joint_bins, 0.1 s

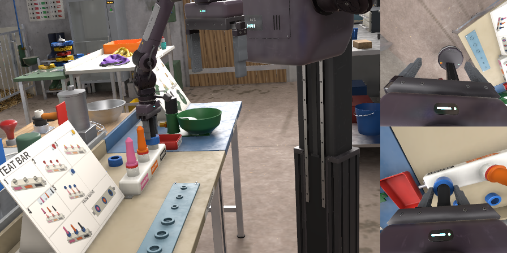R joints 45 108 -115 91 -22 12 -41, 100 -627 108, 0 0 -100, 88 48 0, 52. L joints 140 34 -125 105 -77 38 152, 466 181 482, 0 0 -100, 0 -100 0, 110. Torso joints 899. Base. Camera 1075 862 639, -59 -76 -28, -77 63 -9

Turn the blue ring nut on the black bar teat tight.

138 130 122 127 125 128 165 102 128 128 128 128 128 128 128 255 128 128 128 128
